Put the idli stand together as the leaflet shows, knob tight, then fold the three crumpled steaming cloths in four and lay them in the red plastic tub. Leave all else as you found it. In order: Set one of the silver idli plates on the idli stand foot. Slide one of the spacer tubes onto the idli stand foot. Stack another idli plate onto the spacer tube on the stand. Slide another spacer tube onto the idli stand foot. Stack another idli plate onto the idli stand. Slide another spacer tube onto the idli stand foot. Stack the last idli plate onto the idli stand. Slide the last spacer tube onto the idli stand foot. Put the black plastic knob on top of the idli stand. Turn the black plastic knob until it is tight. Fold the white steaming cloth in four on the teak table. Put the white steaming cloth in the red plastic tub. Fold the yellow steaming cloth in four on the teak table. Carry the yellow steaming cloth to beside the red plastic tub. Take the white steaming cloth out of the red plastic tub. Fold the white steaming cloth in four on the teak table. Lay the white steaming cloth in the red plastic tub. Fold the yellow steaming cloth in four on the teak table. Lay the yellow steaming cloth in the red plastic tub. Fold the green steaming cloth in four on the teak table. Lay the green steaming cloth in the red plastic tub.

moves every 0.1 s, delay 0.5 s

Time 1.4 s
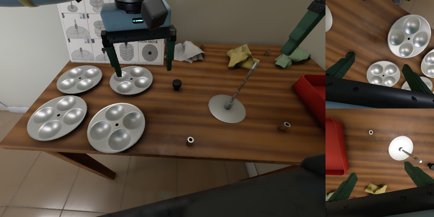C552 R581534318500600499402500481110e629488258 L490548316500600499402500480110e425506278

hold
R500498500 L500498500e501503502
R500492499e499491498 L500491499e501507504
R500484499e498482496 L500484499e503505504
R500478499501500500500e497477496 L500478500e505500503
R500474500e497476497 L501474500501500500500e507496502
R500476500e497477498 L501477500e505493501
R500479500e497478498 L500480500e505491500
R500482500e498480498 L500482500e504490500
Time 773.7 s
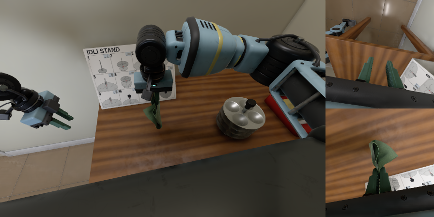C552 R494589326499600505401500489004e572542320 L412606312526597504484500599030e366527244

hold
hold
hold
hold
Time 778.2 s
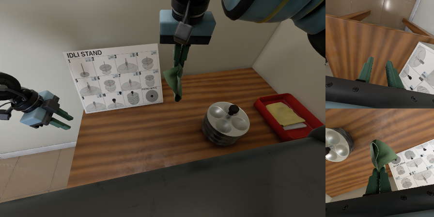C552 R512554331497599514400498497004e588520315 L412606312526597504484500599030e366527244

B505474500
B504478500
B503482499
B502487500
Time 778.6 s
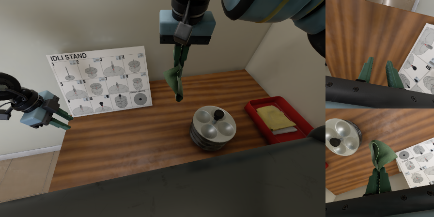C552 R512554331497599514400498497004e588520314 L412606312526597504484500599030e366527244

B501493500
hold
hold
hold
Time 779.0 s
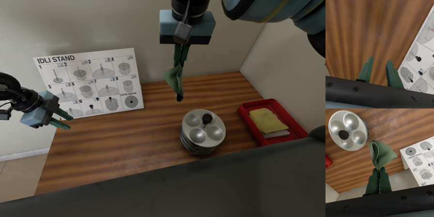C552 R512554331497599514400497497004e588520314 L412606312526597504484500599030e366527244

hold
hold
hold
hold
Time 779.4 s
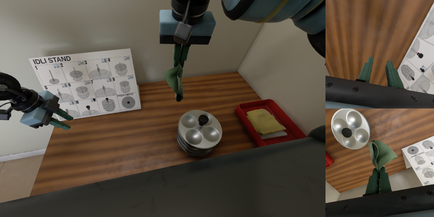C552 R512554331497599514400498497004e588520315 L412606312526597504484500599030e366527244

hold
hold
hold
hold
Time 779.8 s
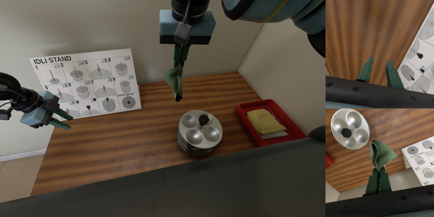C552 R512554331497599514400498497004e588520314 L412606312526597504484500599030e366527244

hold
hold
R509500501500503500500
R519500503499507501500
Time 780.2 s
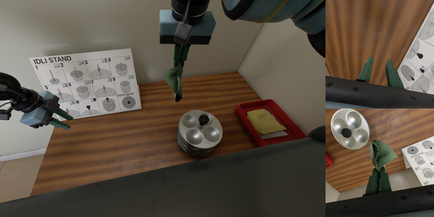C552 R512554331497599514400498497004e588520314 L412606312526597504484500599030e366527244

R528500504499509501500
R533500505499511501500
R536499505499513502500
R537500504499513502500
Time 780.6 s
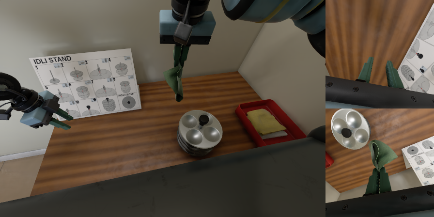C552 R514554331498599514400498499004e590520314 L412606312526597504484500599030e367527244

R539500503498513501500
R538500502498513501500e528502483
R537500502499513501500
R537500501499514501500
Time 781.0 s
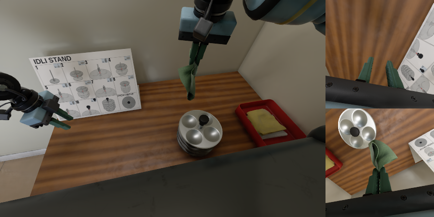C552 R528554334497599513401495516004e601523310 L412606312526597504484500599030e366527244

R537500500499513501500
R536501500498513501500
R536502499498513501500
R537503497498513500500
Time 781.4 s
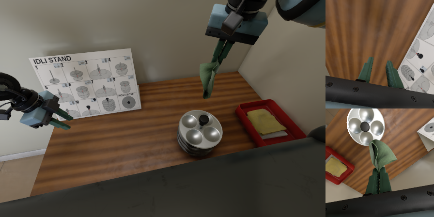C552 R545554335498599511407494535004e615524302 L412606312526597504484500599030e366527244

R537506496498512500500
R537508496498512500500
R537511495498512500500
R536512494498512500500
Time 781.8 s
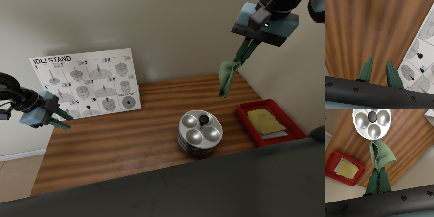C552 R561554335498600509416493554004e625527294 L412606312526597504484500599030e366527244

R536513493498513500500
R536515492498513500500
R535516491498512500500
R535517491498512500500
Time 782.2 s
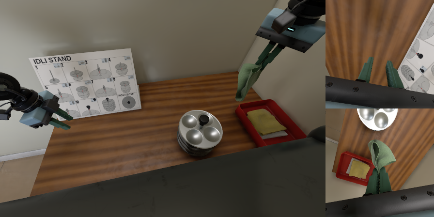C552 R577557333499600507427495569004e634531284 L412606312526597504484500599030e366527244

R534517491498512500500
R533517491498512500500
R532517491498512500500
R532518490498511500500
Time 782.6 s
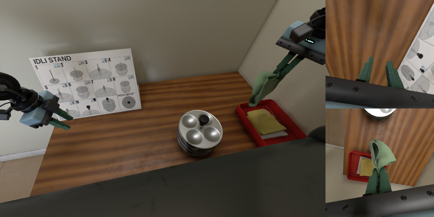C552 R593564330500600504442497581004e641535272 L412606312526597504484500599030e366527244

R533519489499509500500
R534520488500508500500
R532522487501507500500e506505473
R530524488500507499500
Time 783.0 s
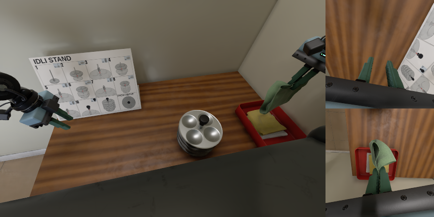C552 R608572326500600501458499591004e646537261 L412606312526597504484500599030e366527244

R524526489500508500500
R518527490500507500500
R510526491500505500500
R504525494
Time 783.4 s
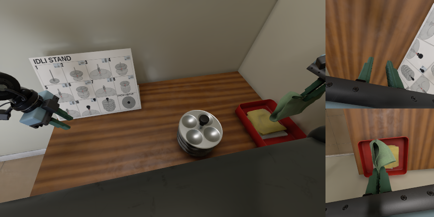C552 R623581321500600500470500595004e648539248 L412606312526597504484500599030e366527244

R501522496
R500517498
R500508499
hold
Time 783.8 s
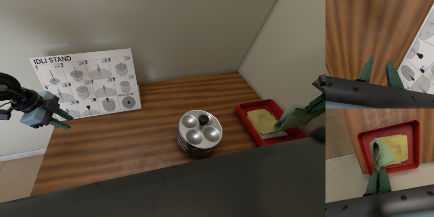C552 R631593316500600500480500598004e649540241 L412606312526597504484500599030e366527244

R500500500
hold
hold
hold
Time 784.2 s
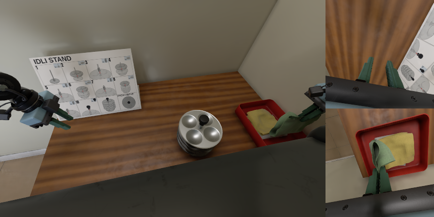C552 R631600315500600500480500598004e649539240 L412606312526597504484500599030e366527244

hold
hold
hold
R499505501
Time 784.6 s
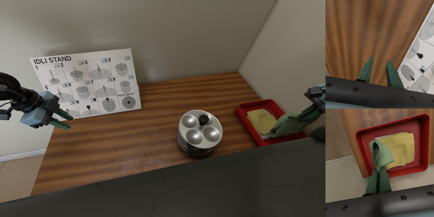C552 R631600315500600500480500598004e649539240 L412606312526597504484500599030e366527244

R499510503499500499500
R499514505
R498516507498500499500
R497516509497500499500
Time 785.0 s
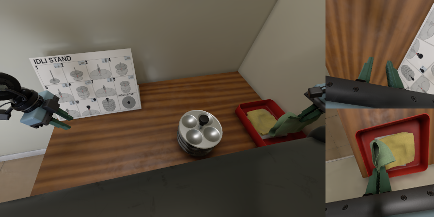C552 R631600315500600500480500598004e649539240 L412606312526597504484500599030e366527244

R496514511497500499500
R496512513497500499500
R497511515496500499500
R497511516495500499500
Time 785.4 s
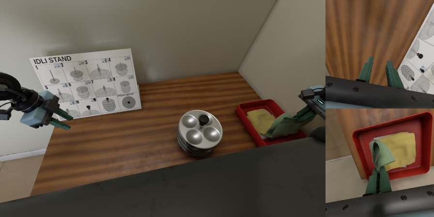C552 R631606317501600498480502598004e649539244 L412606312526597504484500599030e366527244

R497511516495500499500
R497511516496500499500
R498511515496500499500
R498512514496500499500
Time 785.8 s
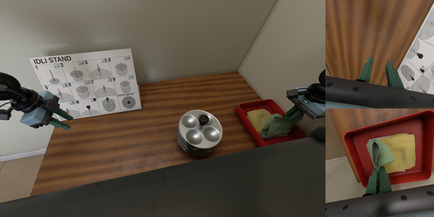C552 R629611323502600492480508598004e647540254 L412606312526597504484500599030e366527244

R498514514495500499500
R498515512495500499500
R498516511496500499500e489503522
R499514509497500499500
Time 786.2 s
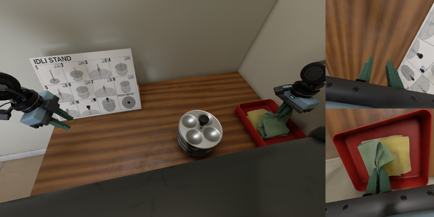C552 R628617330504599485480515597004e644542265 L412606312526597504484500599030e366527244

R499512508
R499511505499500500500
R499508503499500500500
hold
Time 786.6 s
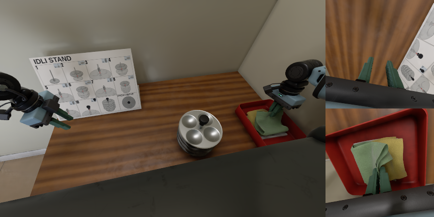C552 R627623335505597478481523595004e639544276 L412606312526597504484500599030e366527244

R500501500
hold
hold
hold
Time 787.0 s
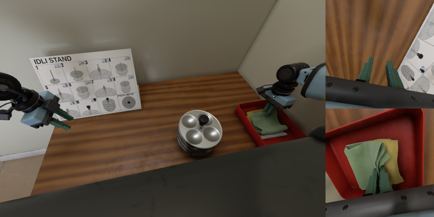C552 R626628338505597475481525595004e636546280 L412607312526597504484500599030e366527244

R500500502500500500509
R500501504501500500515
R499501505502500500500
R499500505504500501503
R499501505505500501500
R499501505505500501500
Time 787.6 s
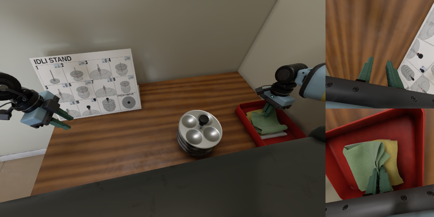C552 R626629338505597475481525595007e636546281 L412606312526597504484500599030e366527244

R499501506505500501500
R499501506505500501500
R498501506505500501500
R498501507505500501500
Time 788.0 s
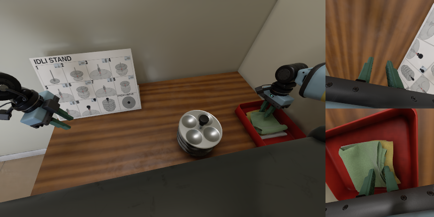C552 R626629340504598480480520596022e637546280 L412606312526597504484500599030e366527244

R499500509505500501500
R499500510505500501500
R499499508504501501500
R499497505504500501500
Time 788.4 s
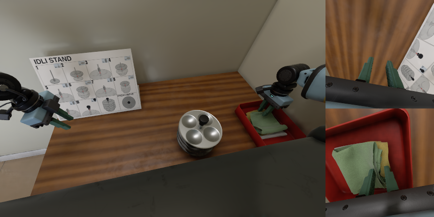C552 R625629343503599488480512597022e637546279 L412606312526597504484500599030e366527244

R500493502503500500500
R500488500503500500500
R499486500
R499487500501500501500
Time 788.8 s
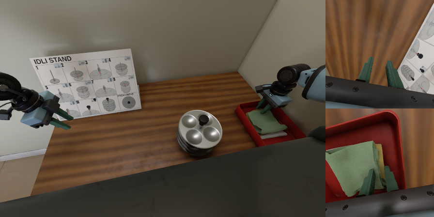C552 R624629347501600495480505598022e638546278 L412606312526597504484500599030e366527244

R500488500
R501488500
R500488500
R499488500500500500503
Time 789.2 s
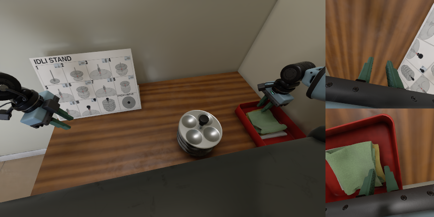C552 R624625347501600499480501598022e639545276 L412606312526597504484500599030e366527244

R499488500
R500488500500500500503
R500488501
R500488501
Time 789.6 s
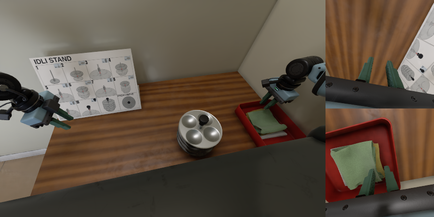C552 R624619347500600500480500598022e640544274 L412606312526597504484500599030e366527244

R500488501
R500488501500500500503
R499488502
R499488502
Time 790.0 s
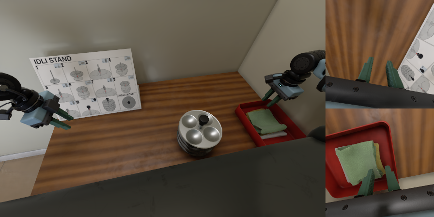C552 R624614348500600500480500598026e641543273 L412606312526597504484500599030e366527244

R499488502
R500489502
R500493502
hold
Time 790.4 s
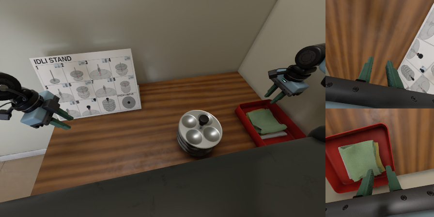C552 R624608348500600500480500598029e641542273 L412606312526597504484500599030e366527244

hold
hold
R498491498500498500509 L499495497500500500507
R495481496501495500521 L498489494500501500519
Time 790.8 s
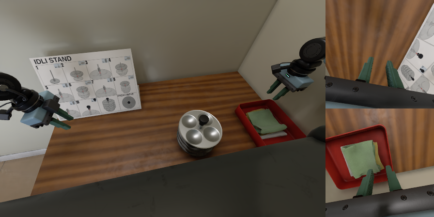C552 R624604349500600500480500598029e641541273 L412606312526597504484500599030e366527244

R492473493501493500500 L497484492
R490470491501492500513 L497483491500501500512
R488468490502491500500 L497482489500502500500
R486470487502490500507 L497482489499502500507
R484471485502489500500 L496483488499502500500
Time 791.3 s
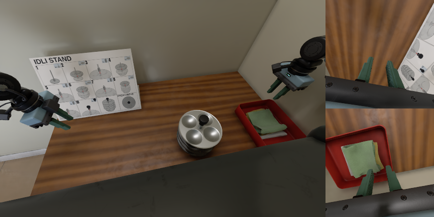C552 R623601348500600500478500598041e641540272 L411605311526597504484500599044e366527242

R483473484501488500507 L496485488500502500507
R481474483501487500500 L496486488500502500500
R479475481502487500507 L496486488500502500507
R477476479502487500500 L496487487500502500500
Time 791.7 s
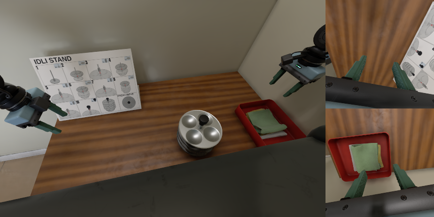C552 R618588344500600503465497594068e643539268 L410597307526597504486500599067e364525236

R477478477502488499505 L496487487500502500505
R478481478501489500500 L497489488499502500500
R480485481501490500500 L497492490499502500503
R483490485501492500500 L498495493500502500500
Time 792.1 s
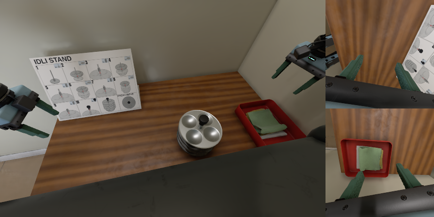C552 R611576337499600506449494586082e644537265 L408590302526597503489500599081e362525230

R487493488500494500500 L498497494
L499498497
R498499499500499500503
hold
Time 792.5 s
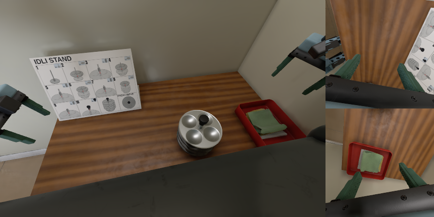C552 R601566327499600509434492575088e645536263 L407585296526597502492500600090e361526225

hold
hold
hold
hold
